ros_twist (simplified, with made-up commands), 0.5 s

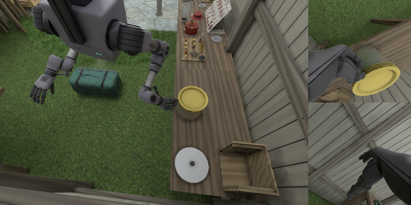R 284 -303 1094, 52 -19 -83, 84 26 47, 96, tips 15 -12 123, 26 105 124, 5 106 125, -16 106 122, -40 102 103. L -38 448 969, -50 86 -13, -5 12 99, 16, tips 15 -31 124, 22 -62 125, 5 -62 125, -11 -40 66, -27 -38 59. Base. Camera 514 510 1867, -47 -19 -86, -35 94 -2

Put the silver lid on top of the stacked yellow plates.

right_twist: {linear: {x: 0.000, y: 0.000, z: 0.000}, angular: {x: 0.00, y: 0.00, z: 0.00}}
right_gripper: {position: 0.096}
right_thumb: {thumb_x: 0.000, thumb_y: 0.000, thumb_z: 0.000}
right_index: {index_x: 0.000, index_y: 0.000, index_z: 0.000}
right_middle: {middle_x: 0.000, middle_y: 0.000, middle_z: 0.000}
right_ring: {ring_x: 0.000, ring_y: 0.000, ring_z: 0.000}
right_little: {little_x: 0.000, little_y: 0.000, little_z: 0.000}
left_twist: {linear: {x: 0.011, y: -0.016, z: 0.020}, angular: {x: 0.00, y: 0.00, z: 0.00}}
left_gripper: {position: 0.017}
left_thumb: {thumb_x: 0.000, thumb_y: 0.003, thumb_z: 0.000}
left_index: {index_x: 0.000, index_y: -0.002, index_z: 0.000}
left_middle: {middle_x: 0.000, middle_y: -0.002, middle_z: 0.000}
left_ring: {ring_x: 0.000, ring_y: 0.000, ring_z: 0.000}
left_little: {little_x: 0.000, little_y: 0.000, little_z: 0.000}
cmd_vel: {linear: {x: 0.000, y: 0.000}, angular: {z: 0.000}}
